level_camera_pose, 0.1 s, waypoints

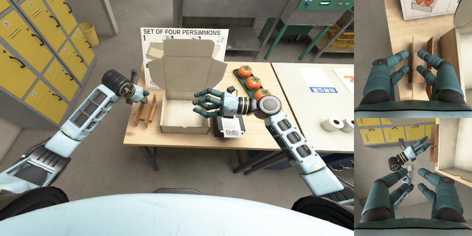R 75 418 313, -96 16 21, 14 98 -11, 19, tips 19 -18 131, 19 18 131, -19 18 131, -19 -18 131. L -176 540 434, 9 89 45, 98 -1 -19, 16, tips 19 16 131, 19 -16 131, -19 -16 131, -19 16 131. Base. Camera 634, 0 86 51, 100 0 0
R519604328404516521514598489019t500500500i500500500m500500500r500500500 L456635358509589545598499481016t500500500i500500500m500500500r500500500 B500500500

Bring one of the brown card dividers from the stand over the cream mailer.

R515605328404513523507597477019 L456635358509589545598499481017
